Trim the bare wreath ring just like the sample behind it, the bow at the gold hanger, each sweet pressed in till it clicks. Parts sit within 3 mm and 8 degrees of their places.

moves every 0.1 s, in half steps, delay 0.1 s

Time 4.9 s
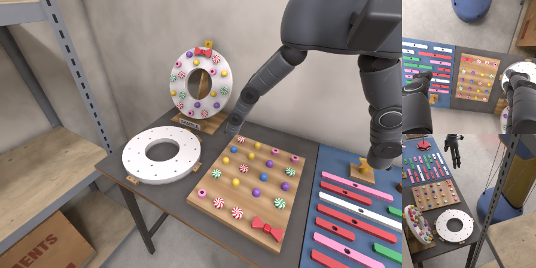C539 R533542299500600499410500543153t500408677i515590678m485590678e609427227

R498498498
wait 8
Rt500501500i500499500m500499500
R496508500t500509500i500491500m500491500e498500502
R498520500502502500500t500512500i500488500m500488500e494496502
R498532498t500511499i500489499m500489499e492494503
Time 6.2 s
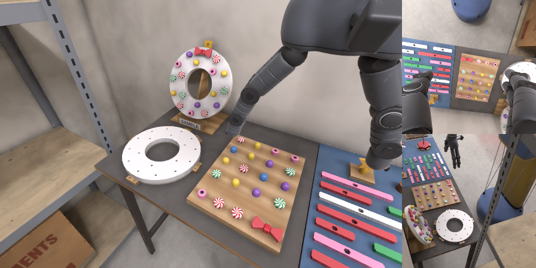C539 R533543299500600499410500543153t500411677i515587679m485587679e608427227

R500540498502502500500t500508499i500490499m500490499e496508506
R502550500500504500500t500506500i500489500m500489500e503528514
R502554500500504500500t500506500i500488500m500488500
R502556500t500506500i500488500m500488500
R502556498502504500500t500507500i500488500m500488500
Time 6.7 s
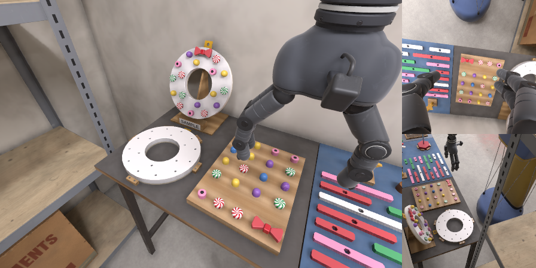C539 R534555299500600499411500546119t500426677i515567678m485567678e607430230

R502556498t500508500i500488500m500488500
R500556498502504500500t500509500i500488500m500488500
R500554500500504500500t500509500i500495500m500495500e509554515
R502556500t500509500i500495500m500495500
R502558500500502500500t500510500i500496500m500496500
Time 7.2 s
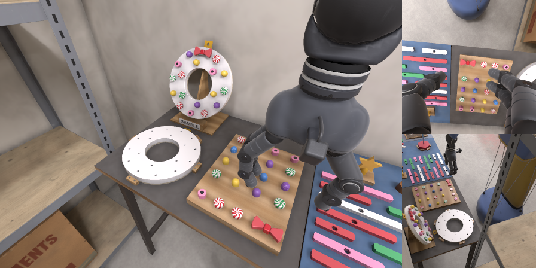C539 R535571299500600500413500549089t500439677i515550678m485550678e610441234

R502556498502504500500t500510500
R502556498502504500500t500501500i500497500m500497500
R502554500502504500500t500509499i500490499m500490499
R500552500t500503500i500498500m500498500e501536510
R500548498500504500500t500511499i500494499m500494499e495532512
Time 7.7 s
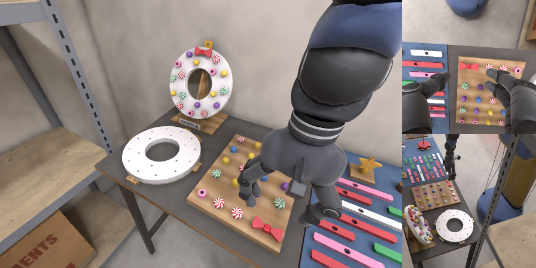C539 R536587299500600500414500551072t500450677i515544678m485544678e611453237

R500542498t500499500i500505500m500505500
R500536500
R500526500502502500500
R500516500
R498506498
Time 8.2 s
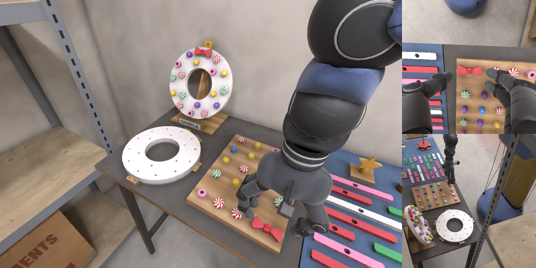C539 R537599299500600500415500553071t500453676i515546678m485546678e611461239

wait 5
R496496498
hold
hold
hold
R496508498
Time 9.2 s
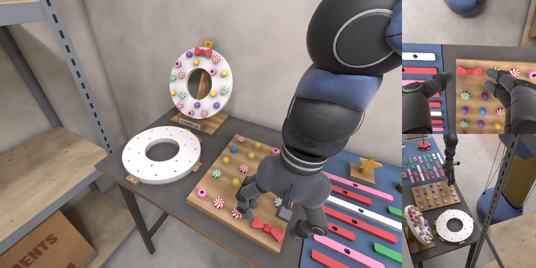C539 R537599299500600500416500554072t500452676i515546678m485546678e611461239

R496518498
R496520498
R496518498500498498500
R496518498
R498518498500500500500
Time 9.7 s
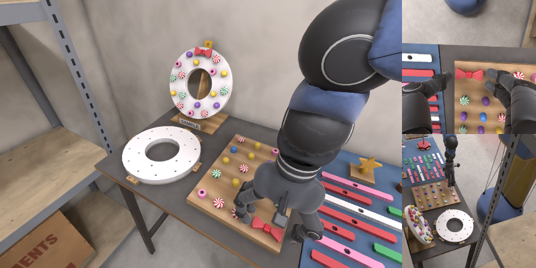C539 R536604299500600500415500553072t500452676i515546678m485546678e610464240

R498518498e500512502
R500516498
R498508500
hold
hold
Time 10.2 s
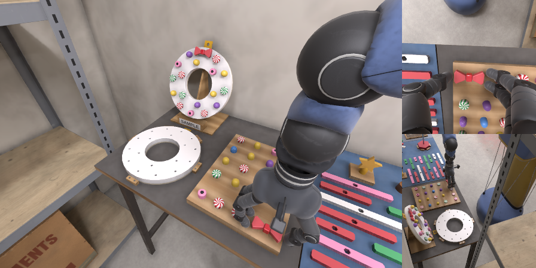C539 R536607299499600500415499553071t500452676i515546677m485546677e610466241

Rt500505493i500495493m500495493
hold
Rt500504493i500496494m500496494
Rt500504501i500498501m500498501
Rt500509501i500494502m500494502
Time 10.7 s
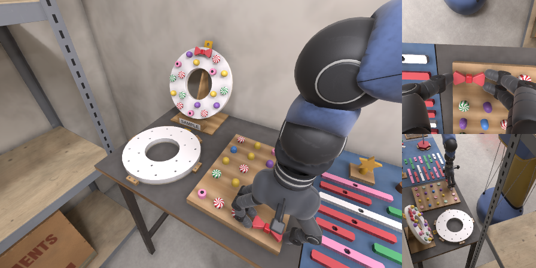C539 R536609299500600500415500553063t500457669i515542670m485541670e610467241

Rt500511500i500491501m500492501
R498492498
R498486498t500510497i500491497m500492497
R498478500
R498472498
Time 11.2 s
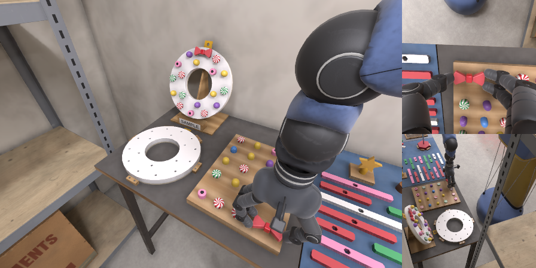C539 R536607299500600500415500553060t500458672i515540672m485540672e610466241

R498464498
R498458498
R498460500
R496468500
R496480500t500509497i500493498m500494498e496486500
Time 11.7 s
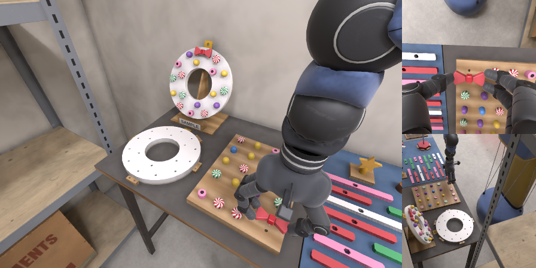C539 R536598299500600500415500553060t500458671i515540672m485540672e611461239

Rm500494499
Rt500508498
R498498498i500494499
Rm500495499
Rt500507498 B501503500
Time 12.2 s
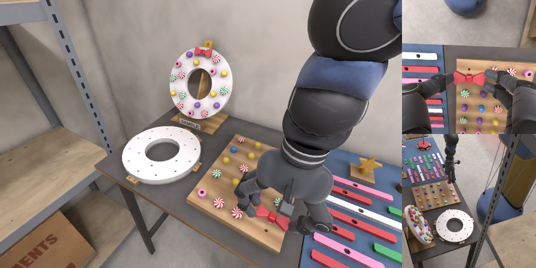C539 R536596299500600500415500553060t500458671i515540671m485540671e610459239

B506512500
Ri500495499 B512524500
B518536500
R492500505 B522545500
B525552499
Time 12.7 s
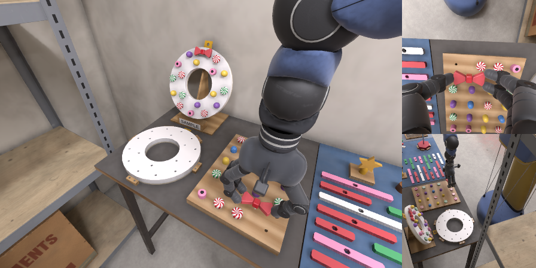C539 R528596310500600500415500553060t500458671i515541671m485540671e603459248

B527554500
B526553500
B524549500
B520542500
B515530500
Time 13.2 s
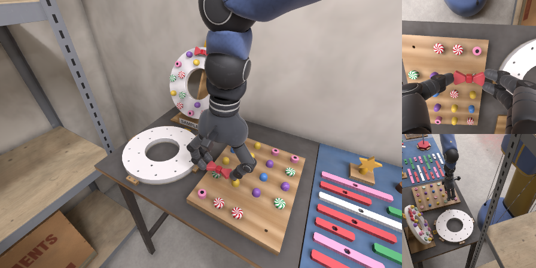C539 R509596333500600500415500553060t500458671i515541671m485540671e585458271

B509518500
hold
hold
hold
hold
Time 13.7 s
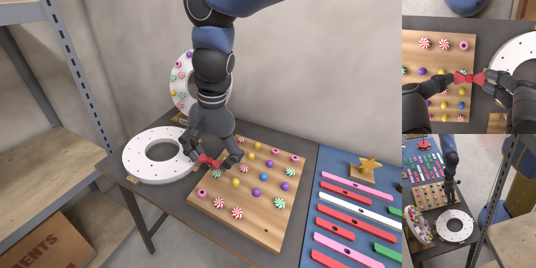C539 R505596338500600500415500553060t500458671i515541671m485540671e579458278

hold
hold
hold
hold
R489498517
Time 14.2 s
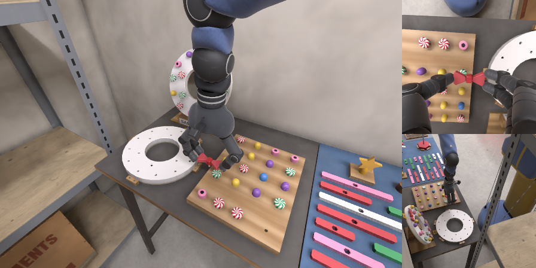C539 R505596339500600500415500553060t500458671i515541671m485540671e579459278

R479498538
R469500559
R464500573500498500500
R459500586e436510547
R455500592e422508552
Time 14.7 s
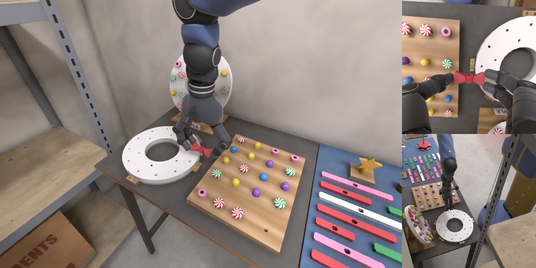C539 R498597353500600499415500553060t500458671i515541671m485540671e571461285

R451498596502498500500e418518553
R451500596e420524548
R455500592e413520547
R459500586e415524543
R464498575504498498500e426524534
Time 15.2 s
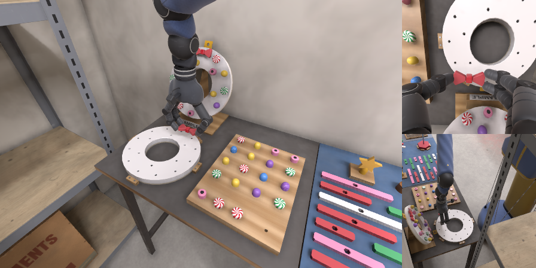C539 R487597378499600499414500552060t500458671i515541671m485540671e549464299

R469498563e434518527
R476498546
R482498531
R491498515
hold
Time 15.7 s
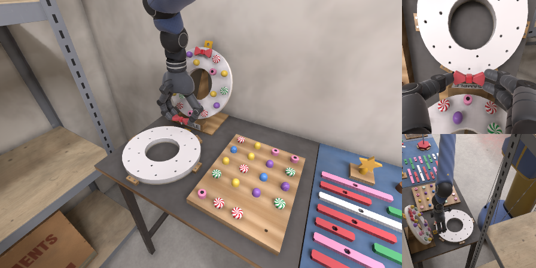C539 R480598392500600500414500551060t500458671i515541671m485540671e533467305

hold
hold
R498514494
R497528490500502500500
R497532488
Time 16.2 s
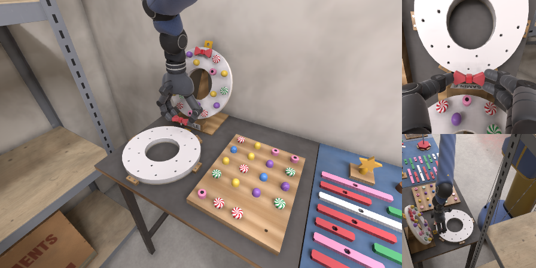C539 R480600392500600500414500551060t500458671i515541671m485540671e533468306

R497526492
R498526496
R498524498
R498512498
hold
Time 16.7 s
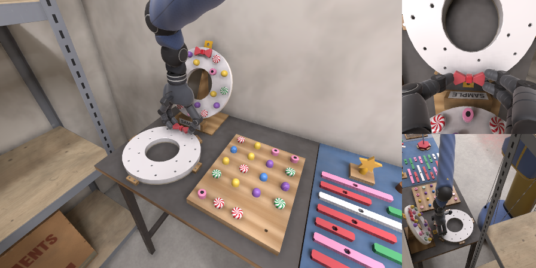C539 R480607391500600500414500552060t500458670i515541671m485540671e533474306

R498498498
hold
hold
hold
R498502500
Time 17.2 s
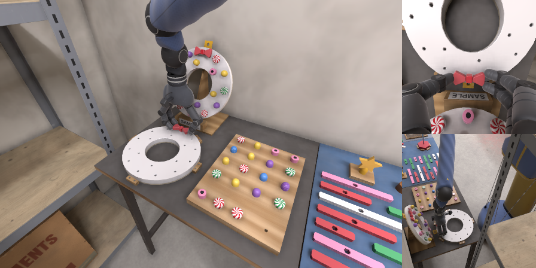C539 R480608391500600500414500552060t500458670i515541671m485540671e533474306

R498504500t500505499i500496499m500497499
R496500498t500502500i500499500m500499500
R498494498t500499501i500501501m500501501
R498490498t500498503i500502504m500502504
R498488498t500498505i500501505m500501505
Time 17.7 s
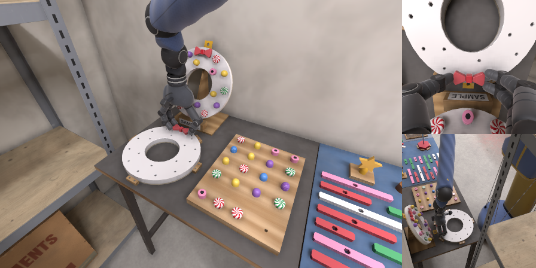C539 R480608391500600500414500552063t500457671i515542672m485542672e533475306

R498486498t500496506i500504505m500504505
R498484498t500500499i500496493m500497493
R498480498t500508489i500489483m500490483
R498480500t500511483i500489485m500490485
R498490500t500510487i500498493m500497493
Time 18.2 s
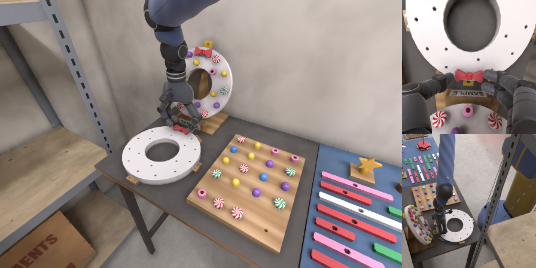C539 R480604390500600500414500552053t500460669i515535664m485535664e534472306

R498504498t500506493i500498498m500497498
R498510498t500502502i500499499m500499499e486508505
R498510500t500500506i500494497m500494497
R498506498t500496504i500498500m500498500
R498506498t500499497i500499500m500498500
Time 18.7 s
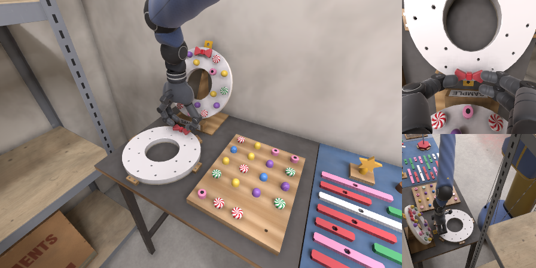C539 R480606391500600500414500552041t500467664i515530659m485530659e533472306

R498506498t500502494i500501501m500501501
R498508498t500503496
R498508498
R498508500
R498510500
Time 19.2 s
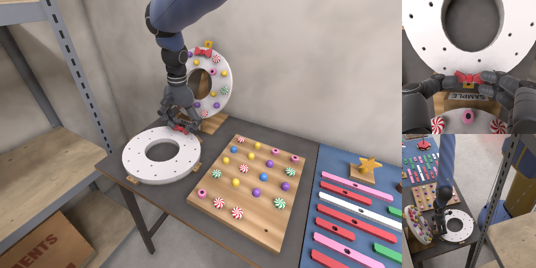C539 R480608391500600500414500552040t500468659i515530660m485530660e533474306

R498516498
R498522498
R498526498
Ri500501502
R498524498t500500501
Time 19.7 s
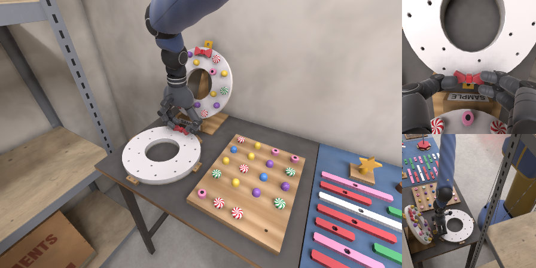C539 R480609391500600501414500552041t500467657i515530658m485530659e532475306

Rt500502501i500500501m500500501
Rt500504500i500498501m500498501
R498520498t500505500m500498501
R498510498t500503501i500499501m500499501
R500494496t500499502i500503502m500503502
R500478496t500496502i500505502m500505502
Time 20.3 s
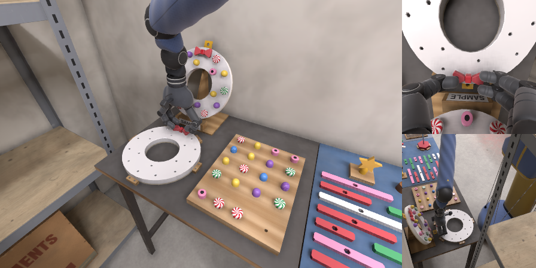C539 R480609391500600500414500552037t500470657i515529658m485529658e532475306

R502462496500500500500t500503502i500498502m500497502
R511458493500494500500t500506501i500496501m500496501
R527468490500488500500m500495500e515474493
R551480486500482500500t500499500i500499500m500499500
R569488483500478500500t500504497i500495498m500495498
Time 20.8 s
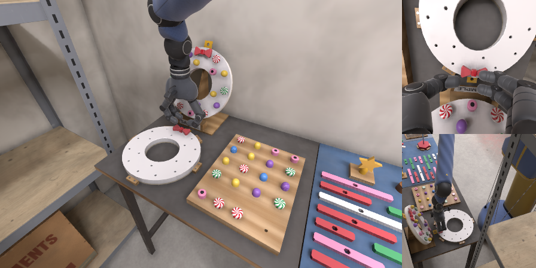C539 R484601389500600500411500546032t500473659i515528660m485527660e536469304

R585492479500478500500t500501500i500497500m500498500
R590494475498478500500t500503499i500496499m500496499e556484473
R594496474498478500500t500507497i500493497m500493497e552484474
R594496476500476498500t500501500i500499500m500498500e552484472
R592498475500476498500t500497502i500502502m500503502e550488472
